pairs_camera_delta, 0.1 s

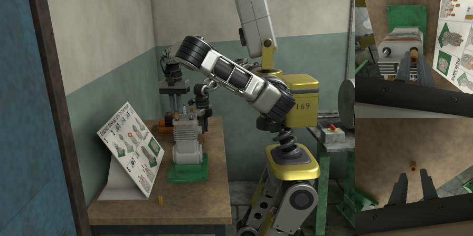R 134 62 1618, 8 95 30, 58 -29 76, 24. L -4 -29 1262, 8 95 30, -94 -2 35, 13. Base. Camera 616, -8 -95 -30

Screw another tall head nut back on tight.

R: position x=+0 y=+0 z=+0 | L: position x=+0 y=+2 z=+0 grip=-6 | base forward=+0 left=+0 turn_left=+0.0
